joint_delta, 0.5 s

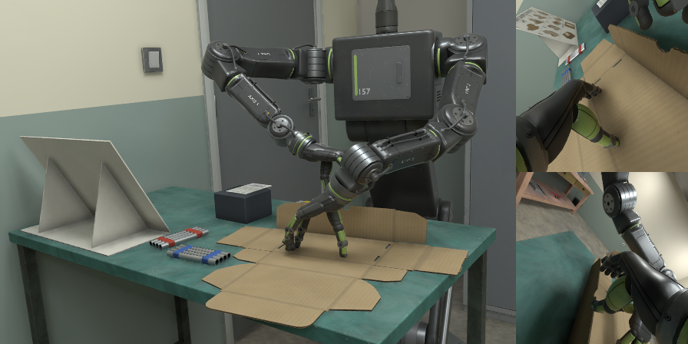R joints 99 35 -134 111 42 10 25, 397 -6 106, 17 37 -91, -4 93 37, 62, tips 10 7 124, 21 84 125, 4 84 125, -12 85 122, -28 87 109. L joints 58 2 -52 41 79 -71 -76, 553 -24 15, 4 -3 -100, 13 99 -2, 96, tips 16 11 123, 21 -106 124, 4 -106 125, -13 -107 121, -28 -104 102. Torso joints 425. Base. Camera 1549 375 399, -86 -46 -19, -46 88 -6

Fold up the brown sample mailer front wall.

R150659853598395292463497t505502501i500500500m500500500r500500500l500500500 L498485483468485500496491t502497501i500501500m502502503r500500500l501500500 T499 B500500500
